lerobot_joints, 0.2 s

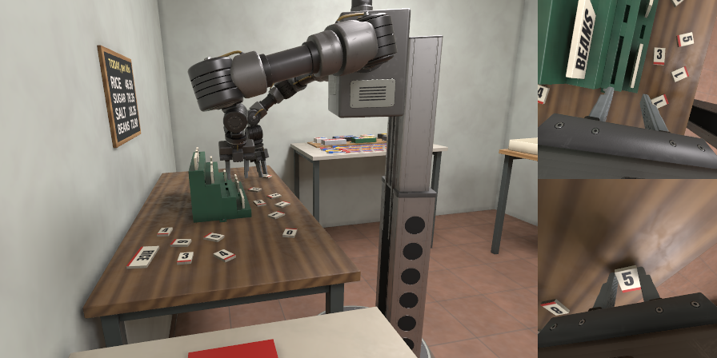R joints 74 55 -113 79 -60 6 -40, 426 -480 26, -19 8 -98, -41 -91 0, 35. L joints 76 23 -93 113 -66 -19 -82, 451 52 157, 10 -34 -94, -96 -26 0, 47. Torso joints 842. Base. Camera 240 1108 419, 10 -96 -25, -100 -9 -4
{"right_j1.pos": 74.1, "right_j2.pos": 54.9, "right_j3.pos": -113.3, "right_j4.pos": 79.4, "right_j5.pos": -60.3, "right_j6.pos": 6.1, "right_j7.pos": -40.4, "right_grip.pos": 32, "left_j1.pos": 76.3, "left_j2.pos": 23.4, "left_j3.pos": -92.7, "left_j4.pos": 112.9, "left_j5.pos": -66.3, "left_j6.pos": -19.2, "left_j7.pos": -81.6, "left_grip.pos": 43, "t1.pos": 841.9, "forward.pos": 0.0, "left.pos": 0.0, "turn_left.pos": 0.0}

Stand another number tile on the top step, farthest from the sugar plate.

{"right_j1.pos": 78.1, "right_j2.pos": 57.2, "right_j3.pos": -111.9, "right_j4.pos": 84.4, "right_j5.pos": -64.1, "right_j6.pos": 5.7, "right_j7.pos": -39.0, "right_grip.pos": 24, "left_j1.pos": 76.2, "left_j2.pos": 23.5, "left_j3.pos": -92.7, "left_j4.pos": 112.9, "left_j5.pos": -66.3, "left_j6.pos": -19.2, "left_j7.pos": -81.6, "left_grip.pos": 43, "t1.pos": 842.0, "forward.pos": 0.0, "left.pos": 0.0, "turn_left.pos": 0.0}
